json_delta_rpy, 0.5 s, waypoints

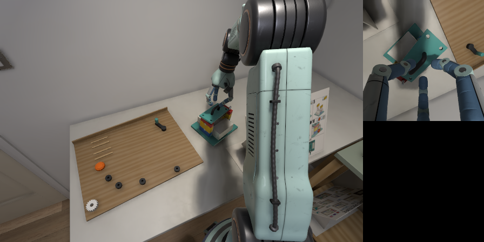R 390 -321 203, 0 17 -98, 95 32 6, 33, tips 0 -24 147, 21 12 146, -22 12 146. Base. Head -39 48. Camera 34 160 722, 52 -42 -74, -63 -78 0

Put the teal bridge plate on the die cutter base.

{"arm": {"position": {"x": 6.3, "y": -25.0, "z": 3.9}, "rotation": {"roll": 1.3, "pitch": 1.6, "yaw": -9.5}, "thumb": {"thumb_x": 0.0, "thumb_y": -0.6, "thumb_z": -0.1}, "index": {"index_x": 0.0, "index_y": 0.3, "index_z": 0.0}, "middle": {"middle_x": 0.4, "middle_y": 0.3, "middle_z": 0.1}}, "base": {"forward": -0.2, "left": 0.0, "turn_left": 0.0}, "head": {"pan": 0.1, "tilt": 0.0}}
